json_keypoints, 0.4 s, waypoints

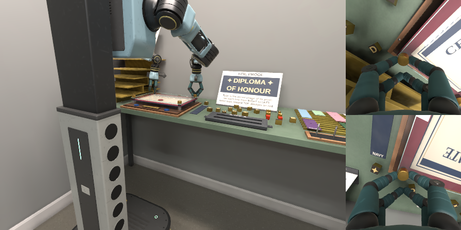R 601 -138 871, 8 3 -100, -34 94 0, 17, tips 18 -17 131, 19 16 131, -19 6 128, -19 -6 128. L 573 191 871, -2 15 -99, -77 -63 -7, 16, tips 19 16 130, 19 -17 131, -19 -6 127, -19 5 127. Base. Camera -515 -559 1074, 85 45 -29, 47 -88 2
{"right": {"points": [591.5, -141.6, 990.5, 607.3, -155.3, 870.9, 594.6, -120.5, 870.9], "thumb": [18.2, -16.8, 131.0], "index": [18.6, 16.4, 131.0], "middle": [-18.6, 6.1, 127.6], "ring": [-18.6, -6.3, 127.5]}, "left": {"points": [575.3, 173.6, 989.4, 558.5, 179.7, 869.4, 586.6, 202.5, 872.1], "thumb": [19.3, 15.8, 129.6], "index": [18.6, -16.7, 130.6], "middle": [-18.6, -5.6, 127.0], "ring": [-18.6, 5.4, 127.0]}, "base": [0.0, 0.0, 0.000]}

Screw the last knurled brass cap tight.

{"right": {"points": [590.4, -148.8, 991.1, 591.5, -163.2, 871.5, 605.3, -146.1, 871.6], "thumb": [19.2, -6.0, 127.0], "index": [17.6, 0.4, 124.0], "middle": [-18.6, 1.9, 125.4], "ring": [-18.6, -2.1, 125.4]}, "left": {"points": [583.6, 174.8, 990.3, 580.2, 197.9, 872.1, 600.0, 190.9, 872.0], "thumb": [18.3, 0.8, 123.6], "index": [19.6, 8.3, 117.6], "middle": [-18.6, 9.4, 119.0], "ring": [-18.6, -8.6, 119.0]}, "base": [0.1, 0.1, 0.000]}
